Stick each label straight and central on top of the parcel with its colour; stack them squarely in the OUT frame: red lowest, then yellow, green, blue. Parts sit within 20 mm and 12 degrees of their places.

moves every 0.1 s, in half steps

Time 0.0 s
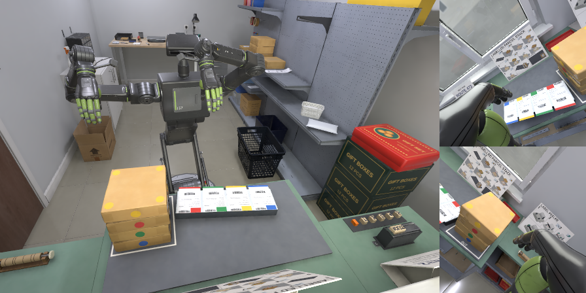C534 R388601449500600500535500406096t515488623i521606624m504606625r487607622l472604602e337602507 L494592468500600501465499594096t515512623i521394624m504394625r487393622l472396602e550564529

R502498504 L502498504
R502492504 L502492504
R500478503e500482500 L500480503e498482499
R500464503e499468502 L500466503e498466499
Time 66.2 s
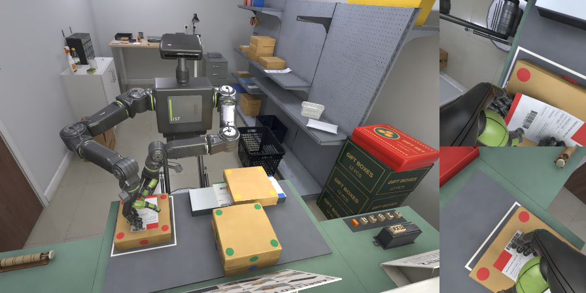C534 R442674386564577508427563475078t515499625i521593626m504593625r488593622l473596607e370618433 L434676410464567435505432427031t515475624i521425624m504433626r488431622l472430610e518621448

Ri501504499r499507499
Rm500506500 Lm500498499
hold
Rm500507500r499507499 L501498506
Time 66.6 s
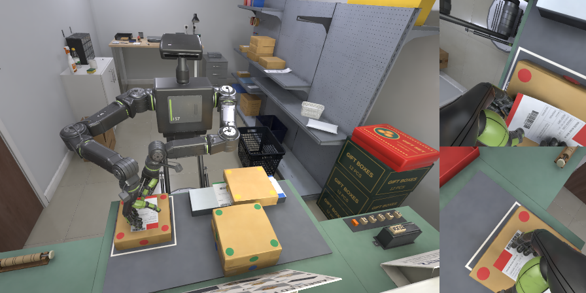C534 R443674386564577508427563475079t515499625i521594625m504593625r488594622l473596607e370618433 L433676410464567436505432427029t515475624i521432625m504431625r488431621l472430610e518621448

L501498506m500501500
Rr499507499 L501498506
hold
Rr499507499
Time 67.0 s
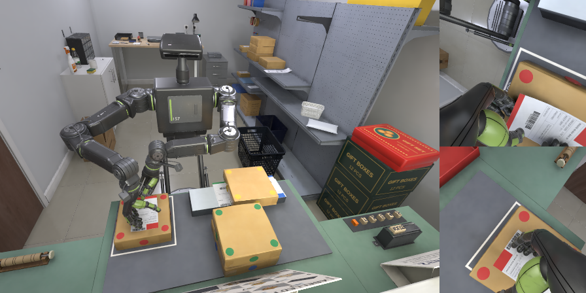C534 R443674386564577508427563475080t515499625i521595625m504594625r488594622l473596607e370618433 L433676411464567436504432427029t515475624i521432625m504432625r488431621l472430610e518621448

Rm501507500r499508499
hold
Ri500502500 L498496510
L494490525
Rm501508500 L495482535500502500500t500512500i500488500m500487501r500487500l500487500
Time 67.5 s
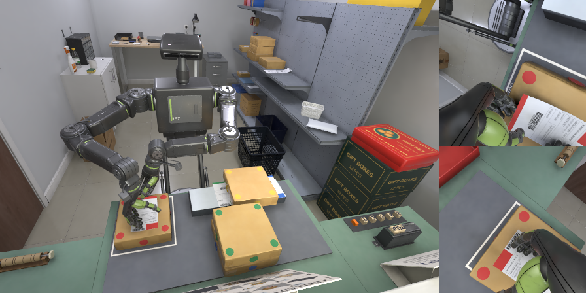C534 R443674386564577508427563475080t515499625i521595625m504594625r487594621l473596607e370618433 L433675412464567436505432427029t515475624i521432625m504432625r488431621l472430610e518621448

L501480537500504497500t500524500i500476500m500480501r500480501l499479499
R499502504 L511478532499512492500t500523500i500477500m500479501r500482501l500481498
R499484504 L524476524499522484500m500486500r500486500l501490498
R498474513i500501500 L535474520498528482500m500493499l501495498
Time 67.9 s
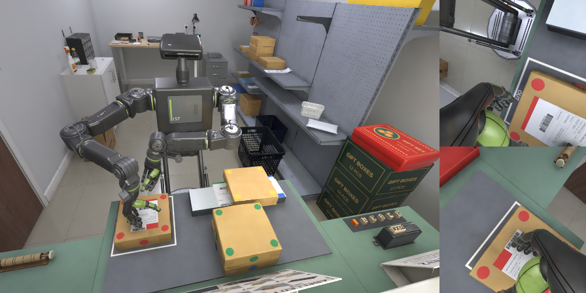C534 R442673386564577508427563475083t515499625i521596625m505598625r487599621l473596607e370617433 L435671420462569438494432427077t515499624i521406626m504408626r487409622l472407608e520617448

R494472530i500498500m500501500r500501500 L538472519498530479500r500496499
R491480545498500499500m499495500r501495501 L539472520496530478500
R490488549m499494500r501494501 L539472520496530478500
R488500548 L537476516498528482500
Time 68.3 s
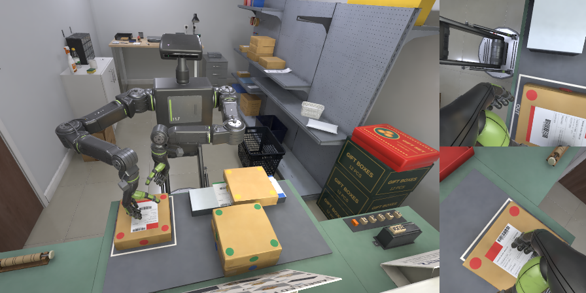C534 R441669393564576508427564475081t515499624i521594625m504597625r487597621l473596607e365616437 L443665424460574445467433433080t515501624i521406626m504406625r487405621l473405607e523610447

R490510542m500498500r500498500 L530480513499524484500
R494522533 L519486508498516489500
R497530518 L509492504
R501526506 L503496502
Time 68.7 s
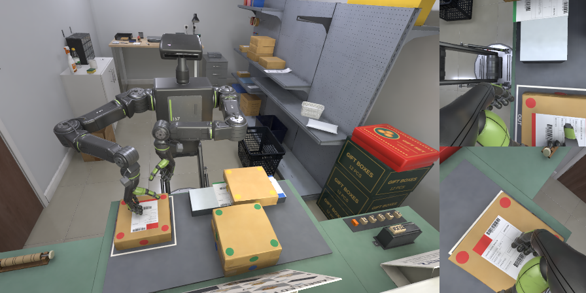C534 R439673400564576508427564475080t515499624i521594625m504595625r487595622l473596607e361617439 L447663426459576450454436439080t515501624i521406626m504406625r487405621l472405607e525606447

hold
hold
Rr500503500
Ri500502500m500504500
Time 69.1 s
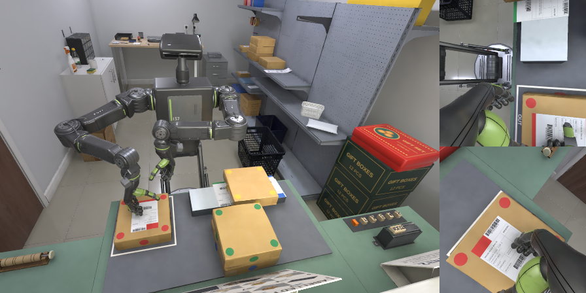C534 R439674400564577508427563475078t515499624i521593625m504592625r487592621l473596607e362618439 L447662426460576450454436439080t515501624i521406626m504406625r487405621l472405607e525606447

R502500504r500504500 L513498502500502497500
R502486504 L534498507498506496500
R505474503i500502500m500504501r500504500 L564496510496510495500
R507462505m500501500 L591492517495514494500
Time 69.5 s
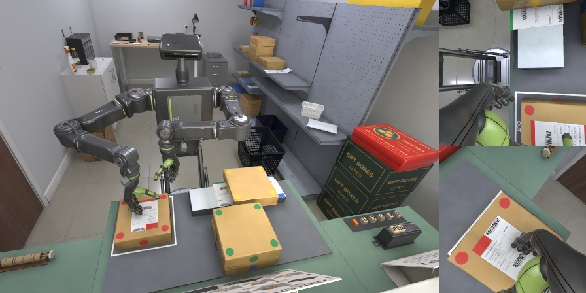C534 R439672400564576508427564475081t515499624i521595625m504596625r487596622l473596607e362617439 L454662426460577450450436442080t515501624i521406626m504406625r487405621l472405607e531605448

R519466511498500499500i500499500m500499500r500499500 L608490520494516491500
R539478520496500499500i500499500m500498500 L614488522492518490500
R564490530493500500500 L617488521492518490500
R582490536491500499500r500499500e550500467 L618486520492518490500
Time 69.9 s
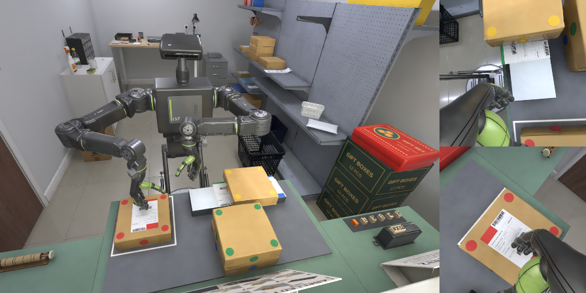C534 R447667403564576505427563473080t515499624i521594625m504595625r487596622l473596607e365616436 L478660430458577451439437453080t515501624i521406626m504406625r487405621l472405607e552602455

R593488541490500498500 L618486520492518490500
R597484543490500498500 L618486520491518491500
R595484545490500498500 L617488521491518491500
R594482544490500498500 L617486521491518491500e591490600
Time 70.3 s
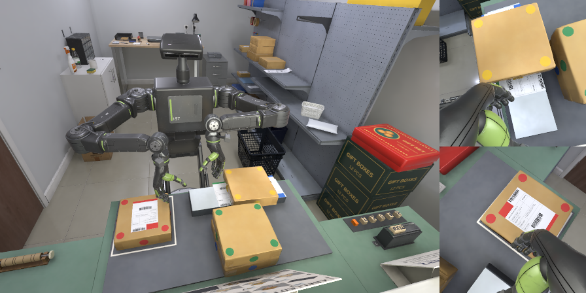C534 R467664411566575499428562468080t515499624i521594625m504594625r488595622l473596607e380617428 L503658434456576453429438466080t515501624i521406626m504406625r487405621l472405607e574600472

R593484546490500498500 L617486521489518492500e585492616
R594482544490500498500 L615488520487518494500e577504627
R594482544490502498500 L615490520489518495500e565512636
R592482543490502498500 L618492520490518493500e550512641
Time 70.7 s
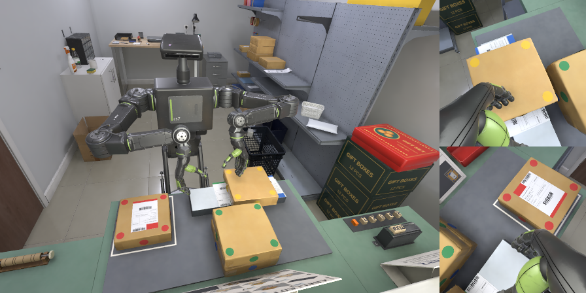C534 R487661419567574493429560464080t515499624i521594625m504594625r488595622l473596607e401616423 L528655438453574452423439481080t515501624i521406626m504406625r487405621l472405607e591600499

R591486542488500496500 L618496520489518495500
R591484542489500495500 L615496520488518496500
R588486542491500496500 L614500519488518496500
R584488540491500496500 L611504519488518496500
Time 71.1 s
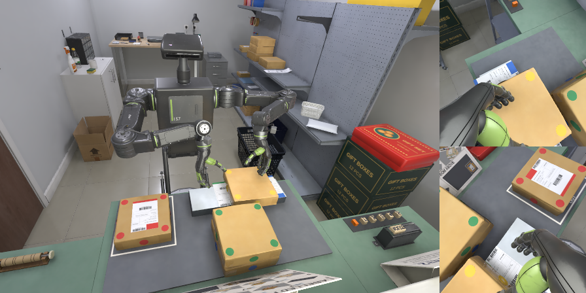C534 R505658427568572488430559460080t515499624i521594625m504594625r488595622l473596607e423615423 L551655442449572453420440495080t515501624i521406626m504406625r487405621l472405607e596605529

R574492535491500496500 L598508517489516495500
R556494527492500497500e563488518 L575508511491512496500
R533496519e542480513 L546504508494508498500
R511496508 L518500503
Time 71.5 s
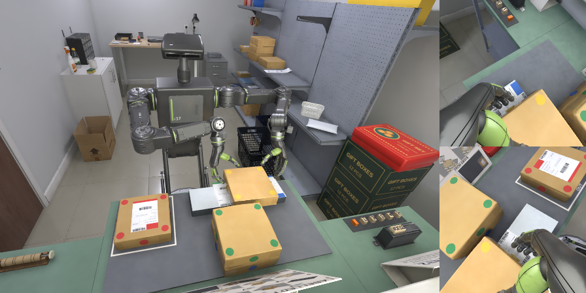C534 R521657433569570483431558456080t515499624i521594625m504594625r488595622l473596607e437612426 L571657445445569454419441509080t515501624i521406626m504406625r487405621l472405607e595606543

L502498501
hold
hold
R499498502
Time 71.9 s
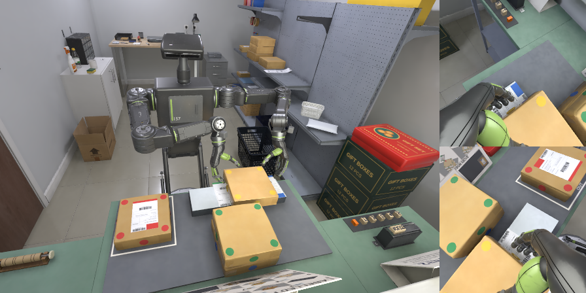C534 R521657433570570483431558456080t515499624i521594625m504594625r488595622l473596607e437611426 L571657445445569454419442509080t515501624i521406626m504406625r487405621l472405607e594606544

hold
R497498500 L494496501
R496498499
L494496501
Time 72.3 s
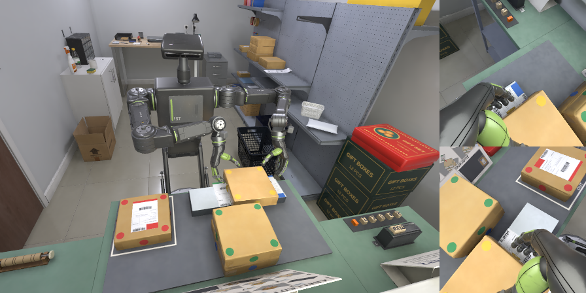C534 R521657433570570483431558456080t515499624i521594625m504594625r488595622l473596607e437612426 L571657445445569454419442509080t515501624i521406626m504406625r487405621l472405607e594606544

hold
hold
R498522506498502499500 L498522503500502500500
R499546509 L498544503
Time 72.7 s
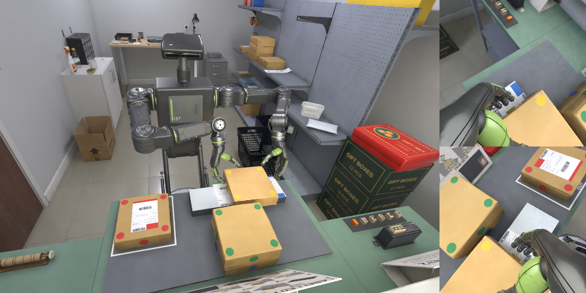C534 R521659433570570483431558456080t515499624i521594625m504594625r488595622l473596607e438612427 L571659445445569454419442509080t515501624i521406626m504406625r487405621l473405607e594606544

R500558510500502500500 L496558502500504500500
R503556510500504500500 L494556501
R512540511 L483540500
R521520512 L472520498
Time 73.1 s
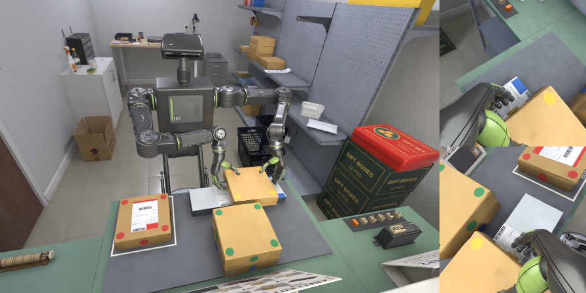C534 R522670435569570481430558457080t515499624i521594625m504594625r488595622l473596607e440619428 L570670445444569455420441511080t515501624i521406626m504406625r487405621l472405607e595607542

R526508511 L466506496
R529498508 L465498495
R524486507 L471488497
R523474506i500497501 L473476496i500503500
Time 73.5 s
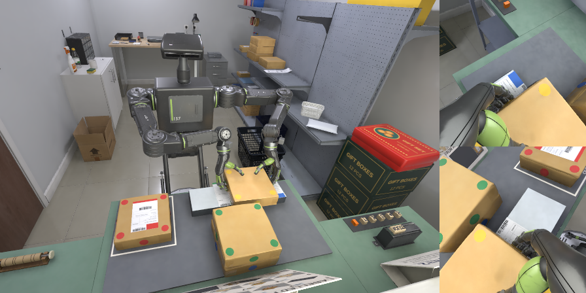C534 R527671436568571480429557458085t515499624i521600624m504600625r487598621l473596607e445619431 L564671444445570455419443510086t515501624i521400625m504400624r487402621l473405607e595607539

R519464508i500493502m500493501 L478466497i500507501m500507501
R511460508i500490502m500490501r500494501 L480460498i500510501m500510501r500505501
R509470509i500488502m501487501r500492501 L480470498i500512502m500512502r500507501
Ri500486502m501486501r500491501 Li500514502m500514501r500508501
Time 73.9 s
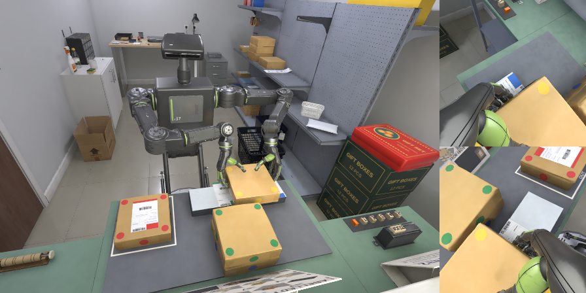C534 R528665436567571480428556458087t515499624i521602624m504602625r487600621l473596607e446615431 L564665444446571455418443509088t515501624i521398624m504398624r487400621l473405607e595607539

R511492508i500486502m501485501r501491501 Li500515502m500515501r501509501
Ri500485502m500484501r501491501 Li500516502m501516501r501509502
Ri500484502m500483500r501490501 Li500517502m501516501r501509502
Ri500483502m500483500 Li500517502m500517501r500509501
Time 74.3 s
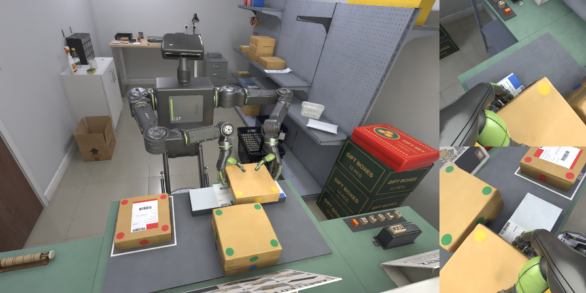C534 R528665436567572480428555458085t515499625i521599624m504600625r488598621l473596607e446615431 L565665444446571455418444509085t515501624i521401624m504401625r488403622l473405607e595607539

Ri500483502m501482500r500490501 L475494497498506506500i500517502m500517501r500509501
Ri500483502m501482500 Li500518502m500517501r500509501
Ri500482501m501482500r500490501 Lm500517500
Rm500482500 L473496496i500518502m500518500
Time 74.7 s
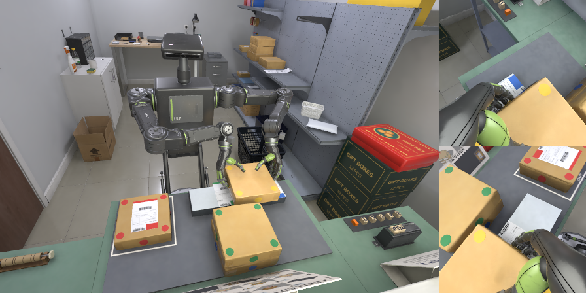C534 R527665436566572479427555458083t515499624i521597625m504597625r487595621l473596607e446615431 L565665444447572455418444509083t515501624i521403625m504403625r487405622l473405607e595606539

R516490509i500482501m500482500 L473494496i500518502r501508500
R513474509m500482500 L469478495i500519502m501518500
R509454509 L463456494m501518500
R499432504m501482500e493458493 L453434491r500506500
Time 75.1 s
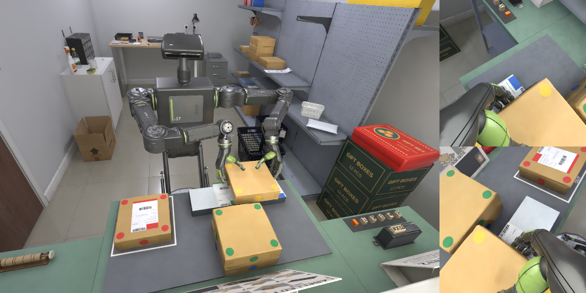C534 R526661435566572479427555459081t515499624i521595625m504596625r487594622l473596607e445613430 L565661444447572455417444509082t515501624i521404625m504404625r488407622l472405607e595606539

R488418499i499483502e479436488 L440422485i500519501m500518500e502498487
R470414491r501493501e458420483 L420418478e502480448
R453418484i499482501m500482499r501494501e441432480 L403422471i499519501r500505501
R436432477502494490500i500482501m500481499e418454477 L386436464
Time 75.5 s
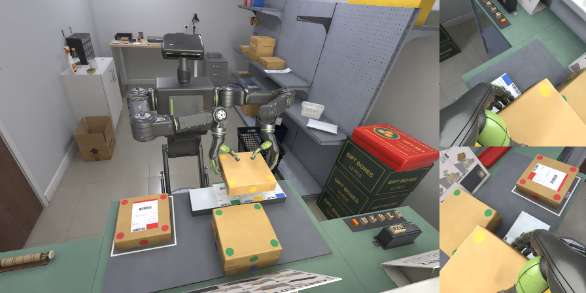C534 R517645432566572479427555459081t515499624i521596625m504596625r488594622l473596607e436598426 L555645440447572454417444508082t515501624i521405625m504404625r487407622l473405607e596603529

R426450473e410480478 L377454463m500519499r500504501
R420462471i500482501m501481499r500494500 L371466461497504508500
R420474471 L371478461i500520501m501519499
R419484470i500481501m501480499r500495500 L371488461r501504500
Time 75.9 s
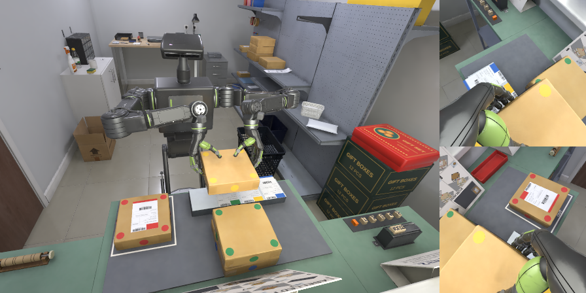C534 R496638424566572480427555459081t515499624i521595625m504596625r488594622l473596607e414594422 L534638432448572454417445507082t515501624i521404625m504404625r487406622l473405607e593596506

R419492470 L369494460e452474381
R419500470 L369500460i500521500m501519499e441480383
R417504469500494490500 L368506461m500520499r500503500e432484388
R417508469 L368510461
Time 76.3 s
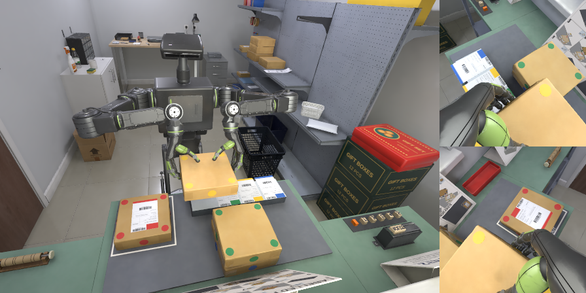C534 R474639416566572480427555459081t515499624i521595625m504596625r488594622l473596607e389597425 L512639424448572454417445507081t515501624i521405625m504405625r488407622l473405607e581590482

R419512470m500479499 L369514460
R421514469r500495500 L372516459r500502500
R421520469i499480500 L373520462
R424524469500494490500r500496501 L374524463i499521501
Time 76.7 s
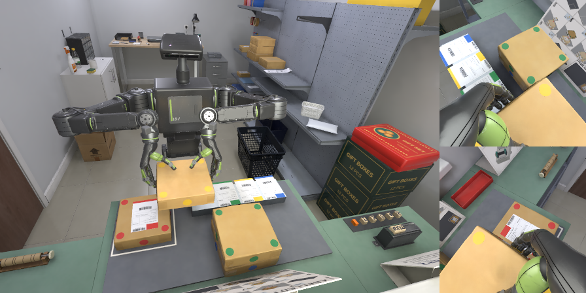C534 R452643408566572480428555459080t515499624i521594625m504595625r487594621l473596607e366602435 L490643416448572454417445507081t515501624i521405625m504405625r488407622l473405607e563590464

R426528470m501479498 L376528464r500501500
R427532471m501479498 L377530463i500522501e400520444
R429536472 L380534465498504510500m501520499
R434544473i500483501 L385542466r500501500
